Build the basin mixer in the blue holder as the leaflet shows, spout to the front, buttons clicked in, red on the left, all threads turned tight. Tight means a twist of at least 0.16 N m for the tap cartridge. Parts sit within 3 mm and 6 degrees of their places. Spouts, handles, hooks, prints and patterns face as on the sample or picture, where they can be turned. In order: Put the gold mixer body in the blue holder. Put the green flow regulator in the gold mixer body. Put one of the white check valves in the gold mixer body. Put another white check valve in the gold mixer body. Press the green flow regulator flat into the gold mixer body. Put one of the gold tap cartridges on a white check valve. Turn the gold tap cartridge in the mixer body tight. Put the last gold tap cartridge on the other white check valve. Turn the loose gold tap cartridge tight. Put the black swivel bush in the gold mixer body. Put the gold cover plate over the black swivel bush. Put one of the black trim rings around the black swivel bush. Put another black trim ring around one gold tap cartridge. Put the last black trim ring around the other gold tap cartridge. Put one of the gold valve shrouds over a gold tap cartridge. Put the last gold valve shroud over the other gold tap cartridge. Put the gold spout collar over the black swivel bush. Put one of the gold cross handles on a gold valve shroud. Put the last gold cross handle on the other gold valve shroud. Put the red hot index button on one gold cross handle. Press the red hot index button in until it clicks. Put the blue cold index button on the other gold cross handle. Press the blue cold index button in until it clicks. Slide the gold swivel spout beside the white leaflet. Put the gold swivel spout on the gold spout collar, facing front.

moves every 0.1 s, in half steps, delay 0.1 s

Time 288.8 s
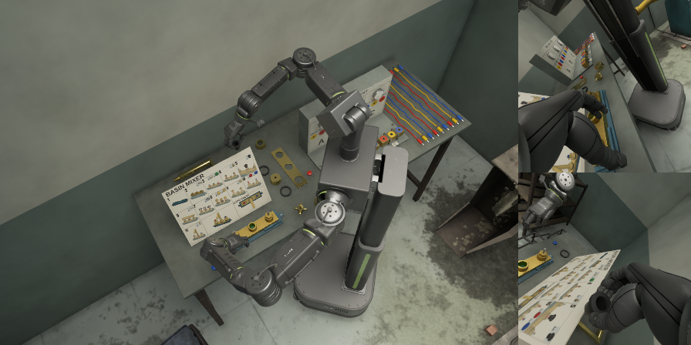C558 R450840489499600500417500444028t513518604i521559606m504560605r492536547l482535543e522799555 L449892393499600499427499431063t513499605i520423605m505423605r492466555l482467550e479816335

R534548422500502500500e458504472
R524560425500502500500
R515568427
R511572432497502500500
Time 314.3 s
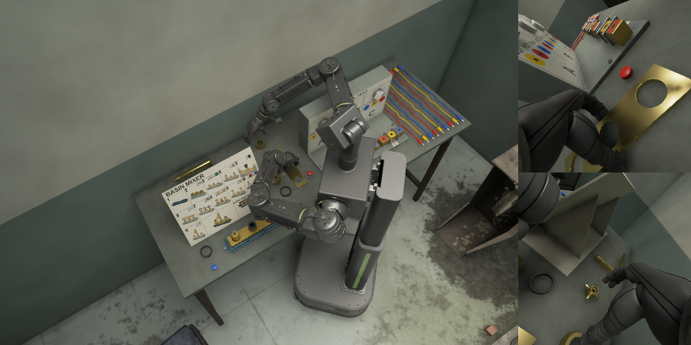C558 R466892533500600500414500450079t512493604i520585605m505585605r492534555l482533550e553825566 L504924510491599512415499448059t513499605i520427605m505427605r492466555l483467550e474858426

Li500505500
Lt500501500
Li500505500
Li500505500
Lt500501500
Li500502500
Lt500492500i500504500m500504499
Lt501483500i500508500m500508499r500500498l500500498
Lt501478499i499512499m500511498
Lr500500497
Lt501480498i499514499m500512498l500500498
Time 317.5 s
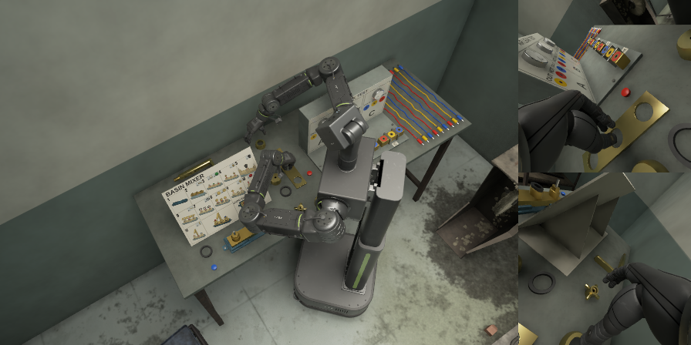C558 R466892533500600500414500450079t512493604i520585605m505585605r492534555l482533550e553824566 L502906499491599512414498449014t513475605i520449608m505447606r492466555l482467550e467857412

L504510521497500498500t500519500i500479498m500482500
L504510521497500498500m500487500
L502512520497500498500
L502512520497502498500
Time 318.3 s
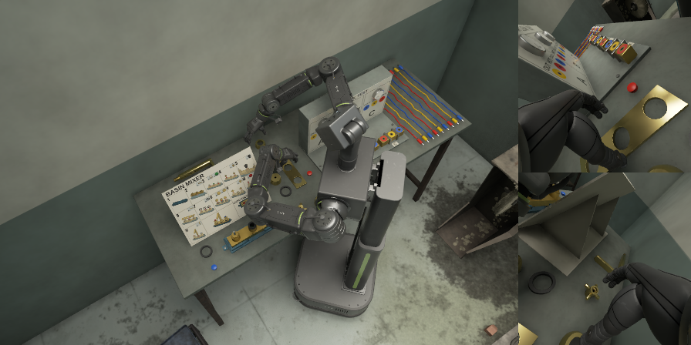C558 R466892533500600500414500450079t512493604i520585605m505585605r492534555l482533550e553824566 L502911506494600507414499449063t513499605i520423605m506423606r492466555l482467550e472859421

L502518514497500498500
L501520511497500498500
L502522507497500498500
L502522501497500498500
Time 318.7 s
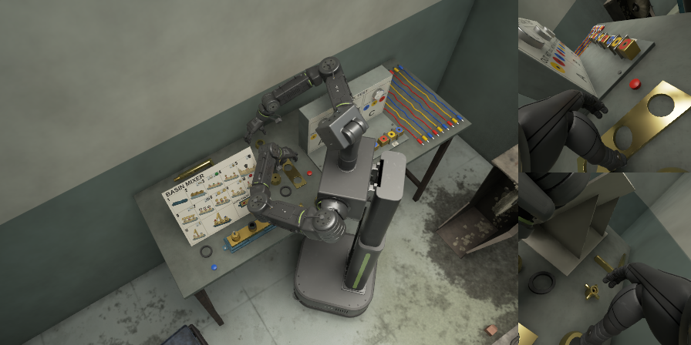C558 R466892533500600500414500450079t512493604i520585605m505585605r492534555l482533550e553824566 L502914510497600505414500449063t513499605i520423605m506423606r492466555l482467550e475861425

L501516498
hold
hold
hold
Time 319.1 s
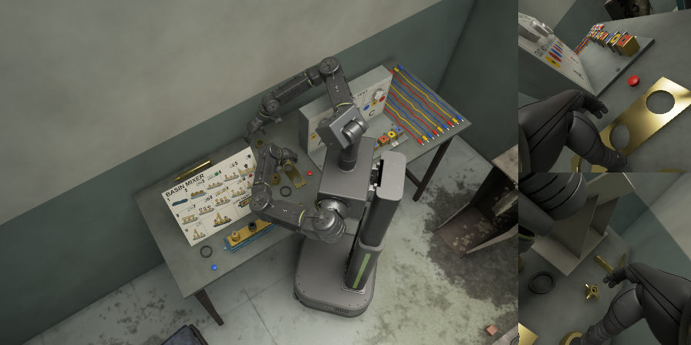C558 R466892533500600500414500450079t512493604i520585605m505585605r492534555l482533550e553824566 L502917510498600504414500449063t513499605i520423605m506423606r492466555l482467550e477862426

L501508498i500501500m500501500
L502518497500502500500t500497500i500502500m500502499
L502528497t500490500i499505500m500505499r500500499l500500499
L502530497t500498500i500502500m500501500r500500501l500499500
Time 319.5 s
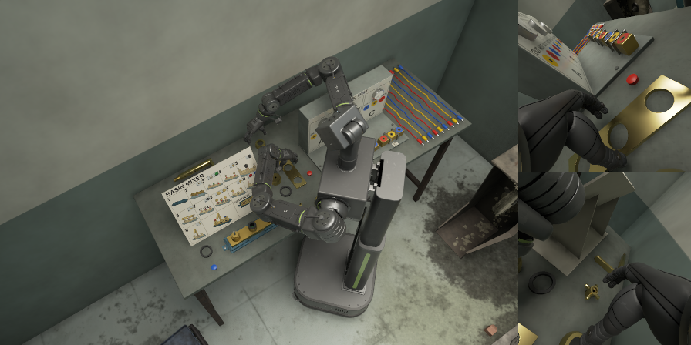C558 R466892533500600500414500450079t512493604i520585605m505585605r492534555l482533550e553824566 L502919510498600504414500450062t513498605i520424605m506424605r492466555l482467550e478863426

L500530497t500502500i500499500m500498500l500500501
L500528497i500497500r500500501l500500501
hold
hold
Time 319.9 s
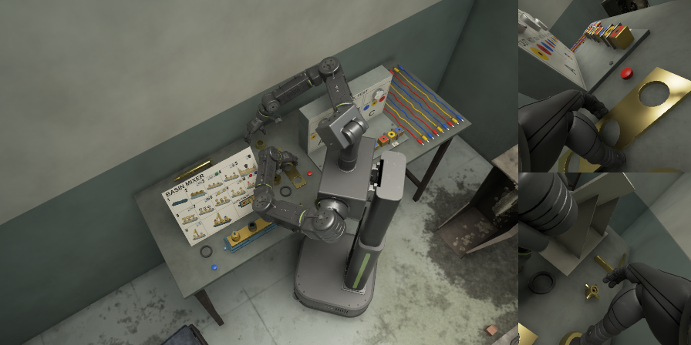C558 R466892533500600500414500450079t512493604i520585605m505585605r492534555l482533550e553824566 L502924510498600504413500450060t513497605i520424605m506423605r492466556l482467550e480866427

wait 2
Lt500499499i500502500m500503500
Lt500497500i500505500m500505500
L500502497t500496500m500505500
L500500497t500494500i500506500m500505500
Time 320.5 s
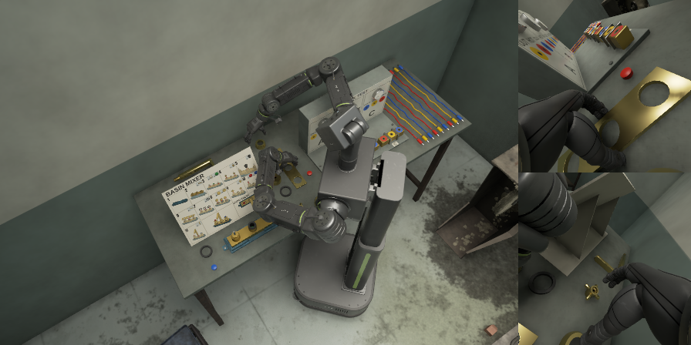C558 R466892533500600500414500450079t512493604i520585605m505585605r492534555l482533550e553824566 L502924510498600504413500450059t513497604i520425605m506425605r492466556l482467550e480866427

Lt500495500m500505500
Lt501500500i500506500m499500500
Lt500501500i500506500
Lt500496500i500502500m500502500
Lt500486499i500505500m500506499r500500498l500500498
Lt501478499i499509500m500510499l501500498
Lt501476497i499512499m500511498r500500497
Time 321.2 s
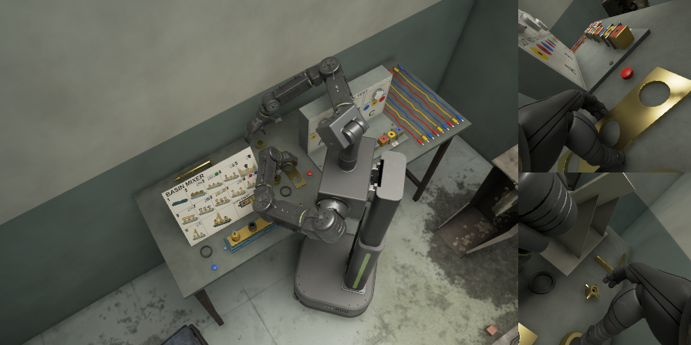C558 R466892533500600500414500450079t512493604i520585605m505585605r492534555l482533550e553824566 L502924510498600504413500450055t513495604i520428605m505428605r492466555l482467550e480866427

Li499513499m500513498l501500498
Lr500500498
Lr500500498l500500498
L501496498r500500498l500500498
L500492497
L500484497r500500498l500500498
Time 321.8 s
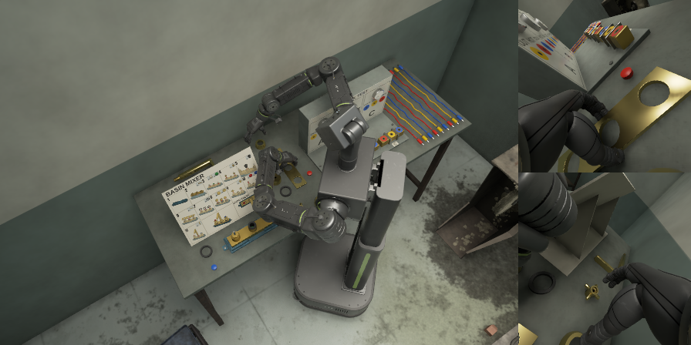C558 R466892533500600500414500450079t512493604i520585605m505585605r492534555l482533550e553824566 L502924510498600504413500450052t513494604i520428605m505429605r492467552l483467547e480866427

L502478497
L502472497m500512498r500500498l500499498e489482501
L502474497
L502478497
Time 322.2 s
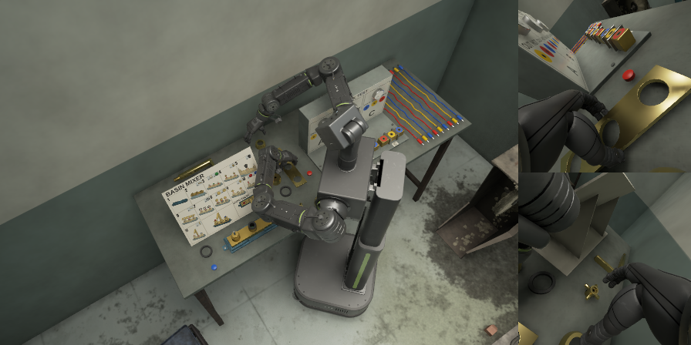C558 R466892533500600500414500450079t512493604i520585605m505585605r492534555l482533550e553825566 L502922510498600504413500450052t513494604i520429605m505429605r492467549l482467544e479865427

Lr499499499l500499499
L502492497
hold
hold
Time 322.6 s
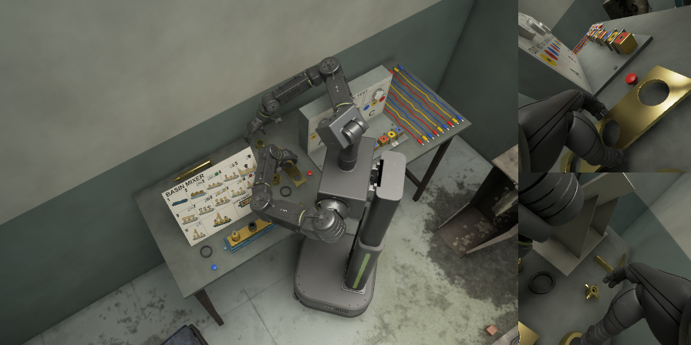C558 R466892533500600500414500450079t512493604i520585605m505585605r492534555l482533550e553825566 L502919510498600504413500450052t513494604i520429605m506429605r492466548l482465543e478863426

L502478491r500499499
L504458483
L507438459
L510432436
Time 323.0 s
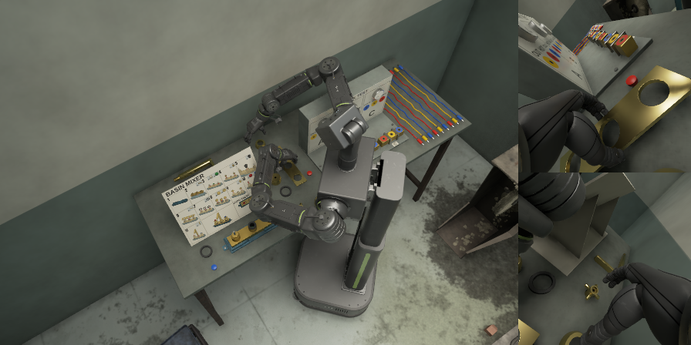C558 R466892533500600500414500450079t512493604i520585605m505585605r492534555l482533550e553825566 L502917509498600504413500450052t513494604i520429605m506429605r491465547l482465543e476862425

L512430418
L512432408e453470424
L513434403e459470423
L515436402e464470420
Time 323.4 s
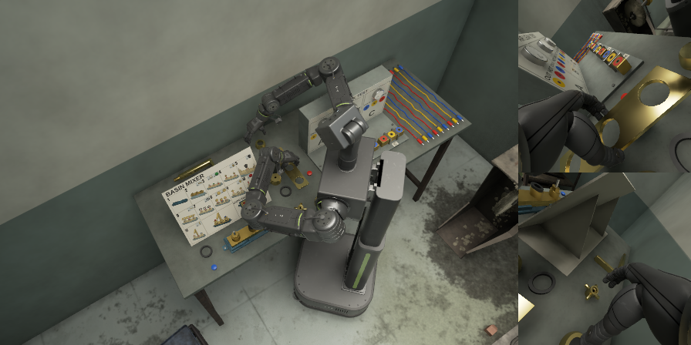C558 R466892533500600500414500450079t512493604i520585605m505585605r492534555l482533550e553825566 L504906498497600504413500450052t513494604i520429605m506429605r491465547l482465543e468858414

L516438403e470472422
L515438402e474472420
L513440400e478470418
L509440399e484470418
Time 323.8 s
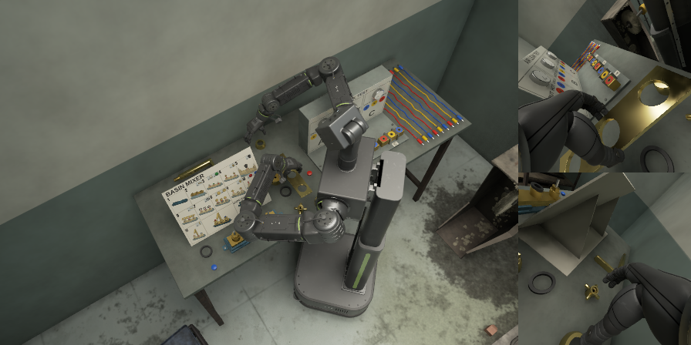C558 R466892533500600500414500450079t512493604i520585605m505585605r492534555l482533550e553824566 L506896483497600504413500450052t513494604i520429605m506429605r491465547l482465543e463853400

L499442399e487468410
L488446400498496499500e493470403
L475454406498484499500e501470393
L465462416498468499500
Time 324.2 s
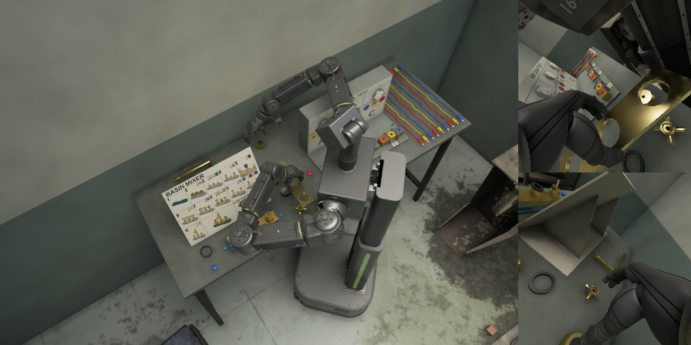C558 R466892533500600500414500450079t512493604i520585605m505585605r492534555l482533550e553825566 L506885465497600504414500450052t513494604i520429605m506429605r491465547l482465543e460848384

L458470428499458502500
L453478437499454502500
L450484444499454502500
L446488452500454500500
